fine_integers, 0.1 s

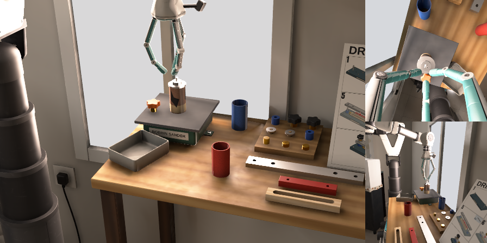R 329 261 179, 0 0 -100, -10 -99 0, 20, tips 0 -18 199, 13 7 198, -14 8 198. Camera 969 -990 777, -39 79 -47, 91 42 -3
32935,26069,17887,31359,-1643,-8,1976,0,-1779,19861,1276,739,19785,-1422,796,19801

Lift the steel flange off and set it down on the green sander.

34175,26595,17309,31377,-1637,33,2996,0,-2172,20010,1828,1069,19981,-1898,1046,20002
